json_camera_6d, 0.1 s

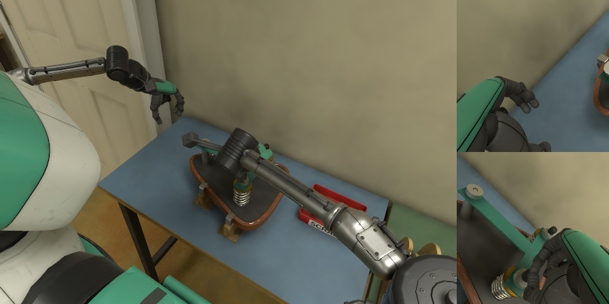R 39 57 710, 0 69 73, 36 -68 64, 0, tips 17 40 105, 19 51 106, 7 43 69, -10 40 61, -21 39 55. L -177 -108 858, -2 72 69, -71 48 -52, 50, tips 15 -14 124, 24 -79 126, 7 -79 125, -10 -40 66, -22 -39 60. Base. Camera 1514, 2 -73 -69
{"right": {"position": [0.039, 0.057, 0.710], "rotation": [-0.931, -0.264, 0.251, 0.365, -0.679, 0.638], "gripper": 0.000, "thumb": [0.017, 0.040, 0.105], "index": [0.019, 0.051, 0.106], "middle": [0.007, 0.043, 0.069], "ring": [-0.010, 0.040, 0.061], "little": [-0.021, 0.039, 0.055]}, "left": {"position": [-0.177, -0.108, 0.858], "rotation": [0.705, 0.501, -0.501, -0.708, 0.477, -0.520], "gripper": 0.050, "thumb": [0.015, -0.014, 0.124], "index": [0.024, -0.079, 0.126], "middle": [0.007, -0.079, 0.125], "ring": [-0.010, -0.040, 0.066], "little": [-0.022, -0.039, 0.060]}, "base": [0.000, 0.000, 0.000]}

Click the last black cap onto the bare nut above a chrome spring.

{"right": {"position": [0.039, 0.068, 0.718], "rotation": [-0.931, -0.262, 0.252, 0.364, -0.669, 0.648], "gripper": 0.000, "thumb": [0.020, 0.058, 0.094], "index": [0.023, 0.035, 0.095], "middle": [0.007, 0.043, 0.066], "ring": [-0.010, 0.040, 0.059], "little": [-0.021, 0.040, 0.053]}, "left": {"position": [-0.176, -0.108, 0.860], "rotation": [0.705, 0.501, -0.501, -0.708, 0.476, -0.521], "gripper": 0.050, "thumb": [0.015, -0.014, 0.124], "index": [0.024, -0.079, 0.125], "middle": [0.007, -0.079, 0.125], "ring": [-0.010, -0.040, 0.065], "little": [-0.021, -0.039, 0.060]}, "base": [0.000, 0.000, 0.000]}
